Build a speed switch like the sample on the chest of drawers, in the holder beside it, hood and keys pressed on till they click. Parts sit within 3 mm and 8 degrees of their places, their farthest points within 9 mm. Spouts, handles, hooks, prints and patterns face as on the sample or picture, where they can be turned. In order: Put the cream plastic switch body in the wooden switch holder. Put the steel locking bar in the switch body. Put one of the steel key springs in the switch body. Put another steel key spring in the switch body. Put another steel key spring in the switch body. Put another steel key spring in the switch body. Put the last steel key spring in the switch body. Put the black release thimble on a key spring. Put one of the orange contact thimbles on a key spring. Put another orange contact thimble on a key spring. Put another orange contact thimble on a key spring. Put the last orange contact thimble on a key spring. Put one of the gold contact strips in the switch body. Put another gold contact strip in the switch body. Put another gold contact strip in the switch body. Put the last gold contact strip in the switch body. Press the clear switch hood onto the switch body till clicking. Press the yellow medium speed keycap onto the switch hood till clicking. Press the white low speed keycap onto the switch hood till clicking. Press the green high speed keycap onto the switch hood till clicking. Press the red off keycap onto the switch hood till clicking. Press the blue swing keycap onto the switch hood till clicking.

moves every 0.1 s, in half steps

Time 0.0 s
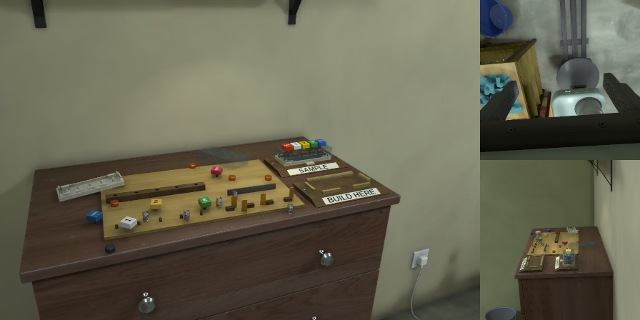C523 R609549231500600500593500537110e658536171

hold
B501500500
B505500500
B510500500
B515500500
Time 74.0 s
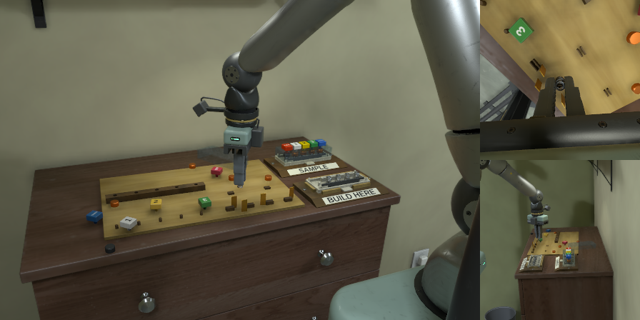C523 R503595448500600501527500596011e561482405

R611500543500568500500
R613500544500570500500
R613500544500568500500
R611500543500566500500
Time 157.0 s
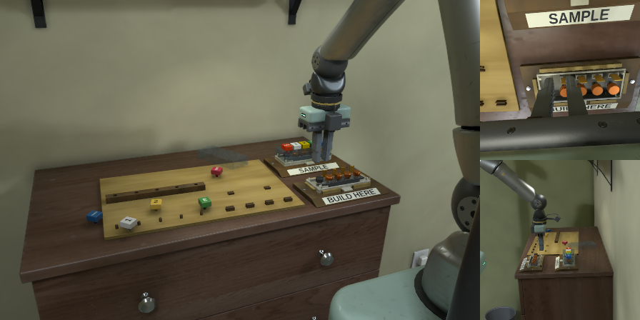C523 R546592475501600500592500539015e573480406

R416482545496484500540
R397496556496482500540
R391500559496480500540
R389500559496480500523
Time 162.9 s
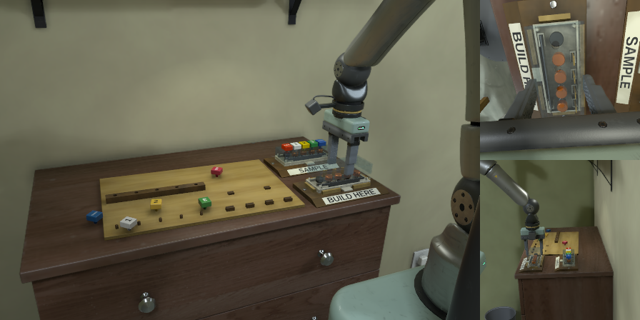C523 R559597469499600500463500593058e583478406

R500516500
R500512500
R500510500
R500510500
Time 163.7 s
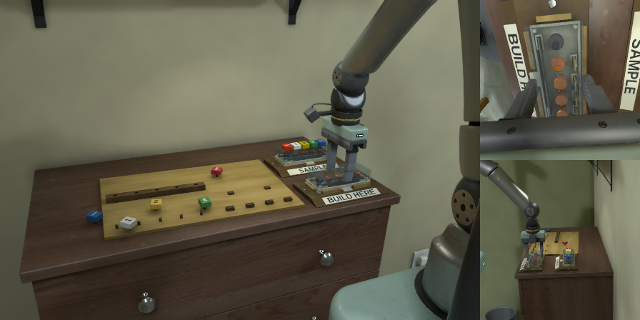C523 R559600469500600500463500593058e583479409

R500526500500500500500
R500524500
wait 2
R500512500
R500502500500500500510
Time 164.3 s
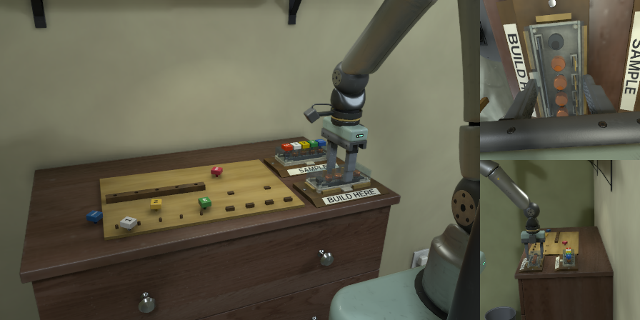C523 R559601469500600500463500593058e583479409

R500500500500500500507
hold
hold
hold
hold
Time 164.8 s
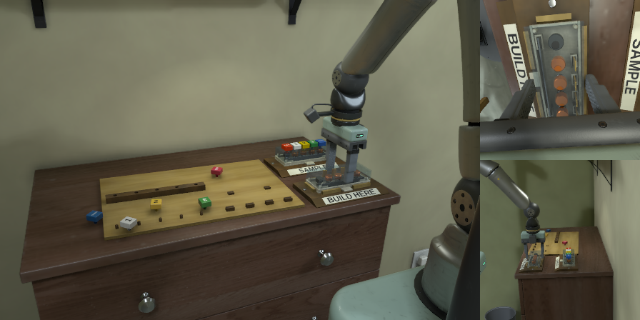C523 R559601469500600500463500593065e583479409

R500490500
R500480500
R496472498
R486468497
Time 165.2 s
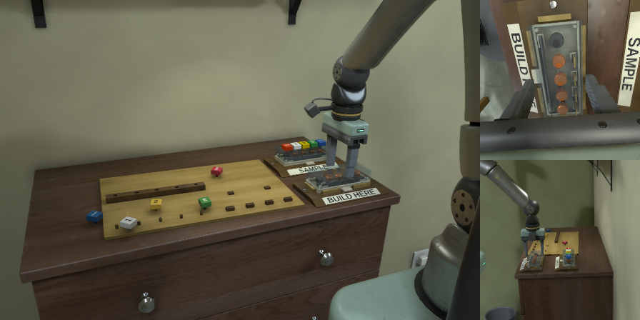C523 R558597469500600500463500593065e583478406

R459478487500502500500
R430492478500504500471
R402500470500506500500
R387500464500506500500
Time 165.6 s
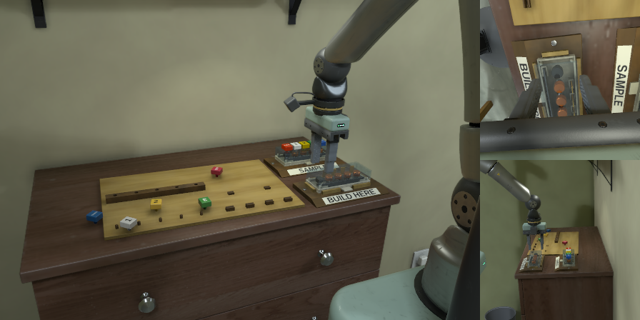C523 R544594465500600500466500594036e579478404

R381500462500506500500
R381500462500506500500
R381500462500506500500
R381500462500506502500
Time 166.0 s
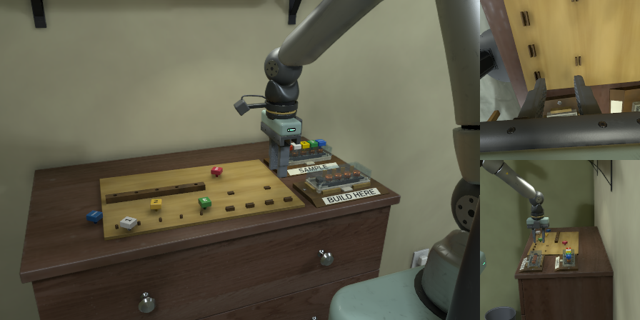C523 R517594456500600500470500596036e570480407

R379502462500506502500
R379502462500506500500
R381500460500508500500
R383500462500508502500
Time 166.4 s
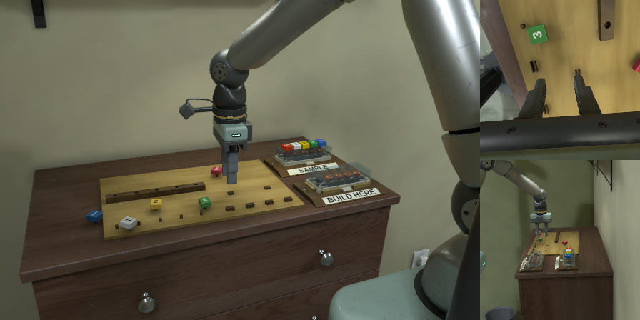C523 R491594447500600500476500597036e557486410

R381500462500506502500
R383502462500506500500
R393506465500506500500
R406508472
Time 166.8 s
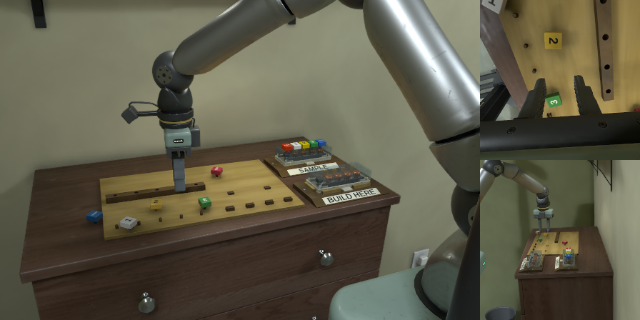C523 R465594439500600500480500598036e541494412

R437510481500502502500
R469508489
R488504497500502500500
hold
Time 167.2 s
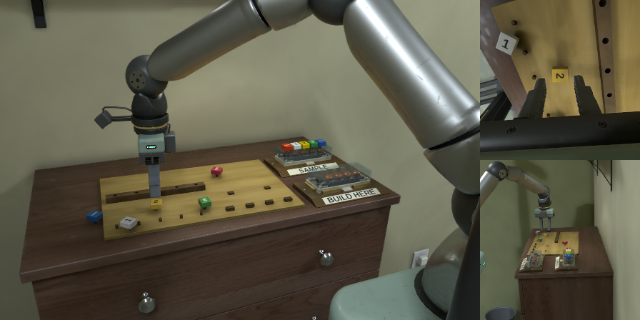C523 R456596436500600500482500598036e534499412

hold
hold
R502508500500506502500
R502520500500512500500
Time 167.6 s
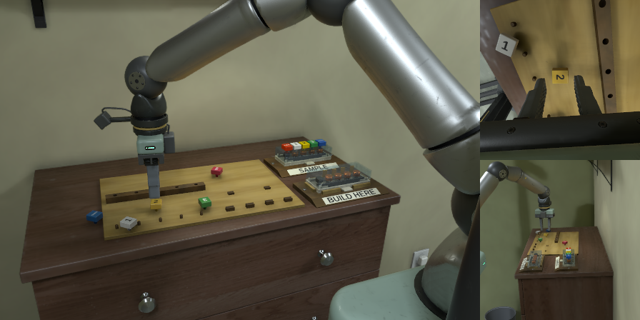C523 R456597436500600500484500599036e534499412

R502528500500510500500
R500530500500506500500
R502524502500504500500
R500514502
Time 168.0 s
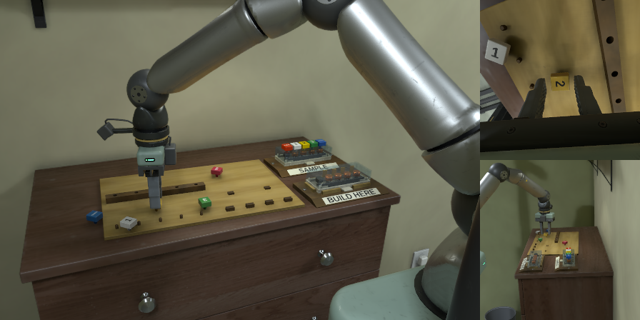C523 R456602436500600500490500599036e532501413

R500506500
hold
hold
R500500500500500500464
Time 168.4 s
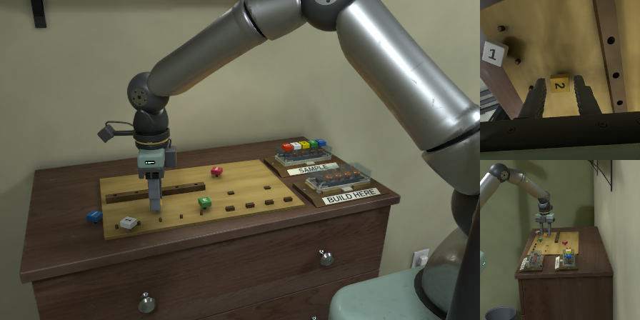C523 R456603436500600500490500599036e532501413

hold
hold
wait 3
R500492500
R502482500
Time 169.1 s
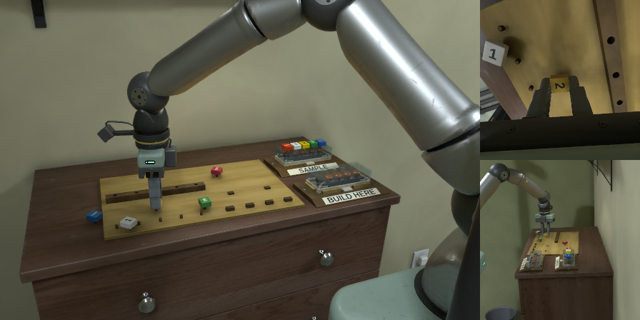C523 R456603436500600500490500599023e532501413

R510460503
R525446508500498500500
R557452519500496500500
R584468527500494500500
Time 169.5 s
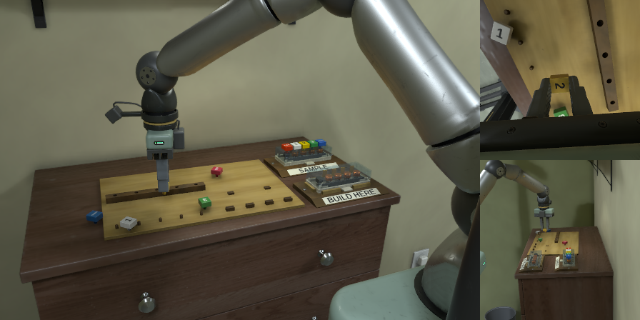C523 R463593438500600500488500599023e540495411

R604482533500492500500
R611494535500490498500
R615500538500490498500
R615500538500492500500
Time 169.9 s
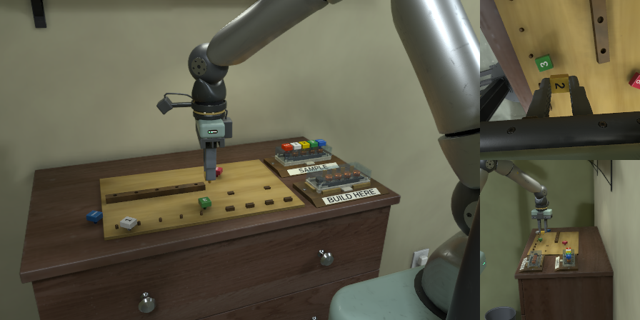C523 R487591446500600500481500598023e555486410

R617500536500492500500
R617500536500492498500
R615500538500492498500
R615500538500490500500
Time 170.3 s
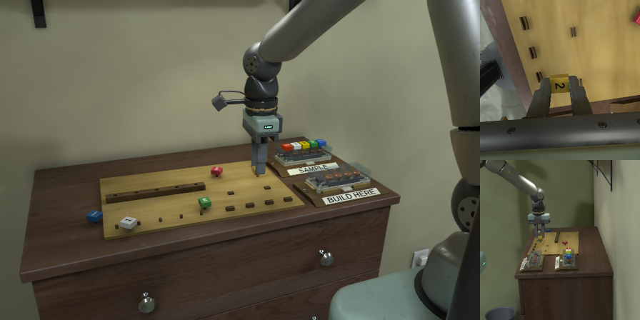C523 R513591455500600500475500597023e569480406

R615500538500490500500
R615500536500492498500
R615500536500492498500
R613500538500492500500
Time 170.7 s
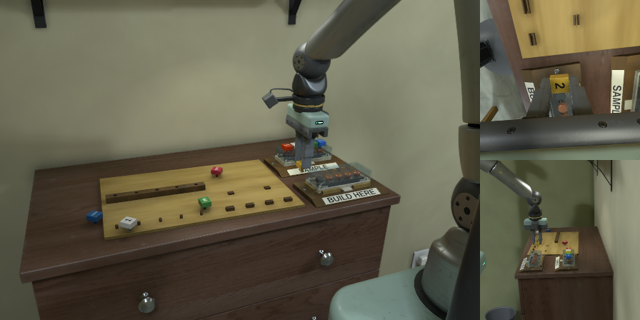C523 R539591463500600500469500595023e578477403

R604500533500492500500
R588502527500492498500
R557502519
R529502510500498500500
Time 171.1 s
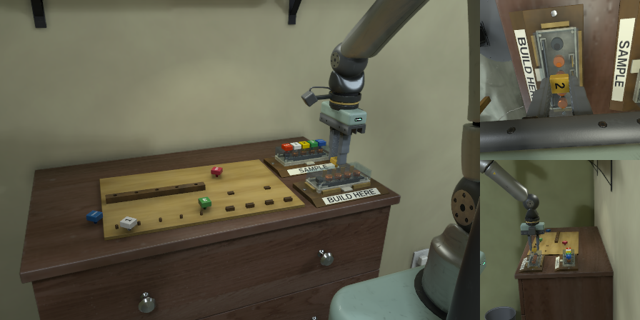C523 R557591469500600500464500593023e583477402

R512502503
hold
hold
hold
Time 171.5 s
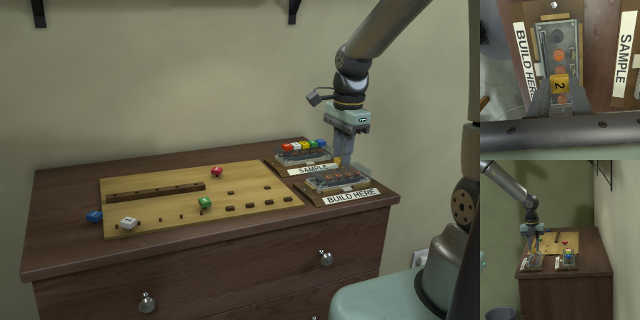C523 R559591469500600500463500593023e584477402

R498504502
R498508502
R498512500
R500514498
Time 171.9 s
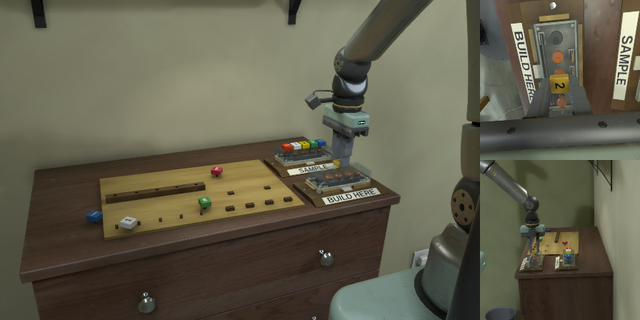C523 R559593469500600500463500593023e584477404

R500514500
R500514500
R500516500
R500516500
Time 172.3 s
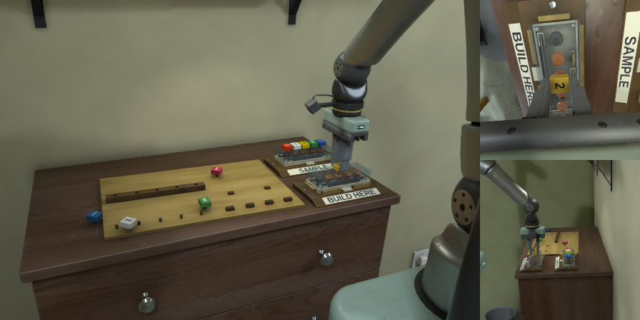C523 R559596470500600500463499593023e583478405

R500520500
R500524500
R500524500
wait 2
R500512500
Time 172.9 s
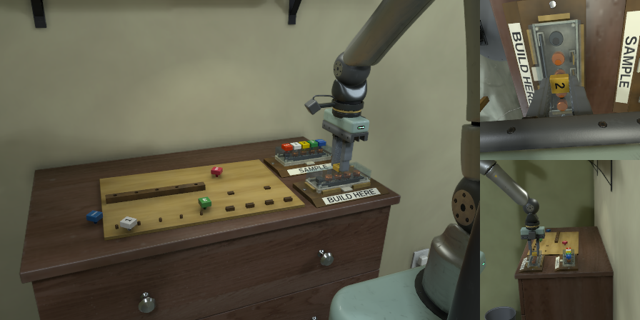C523 R559596470500600500463500593023e583478406

R500502500500498500510
R500500500500498500507
R500498500500500500500
R500498500
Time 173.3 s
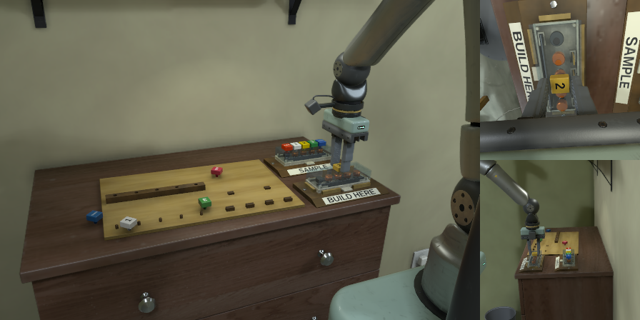C523 R559596469500600500463500593030e583478405

hold
hold
R500492500
R498484500
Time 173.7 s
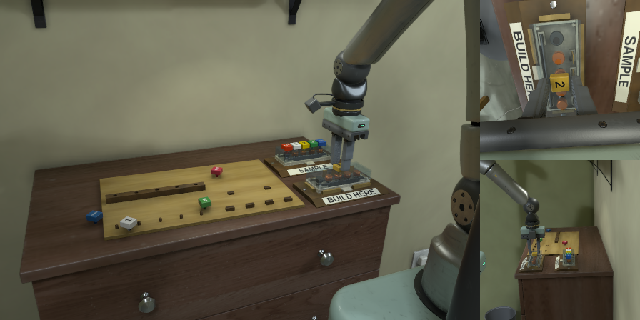C523 R559594470500600500463500593030e584478405

R490478495500498500500
R477478490500496500500
R448484478500490500500
R421494463500484500506
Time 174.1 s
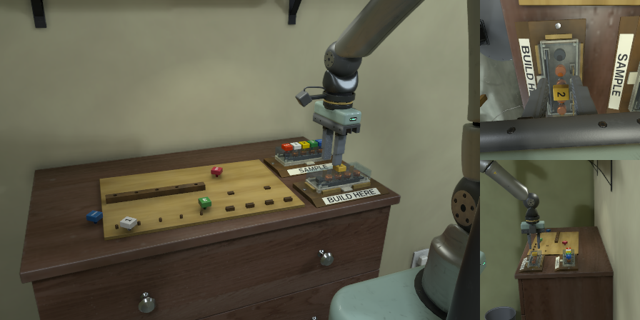C523 R550590466500600500458500591032e583477402

R400500453500480500500
R392502449500478500500
R388502448500478500500
R386500448500478500500
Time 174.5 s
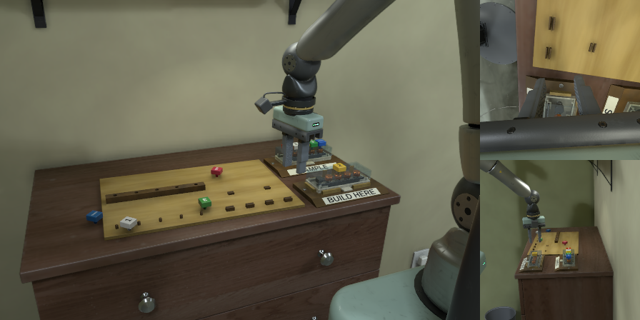C523 R529591456500600500445500584036e577477401

R386500448500478500500
R388500448500478502500
R388500448500476502500
R388500448500476500500e445520515
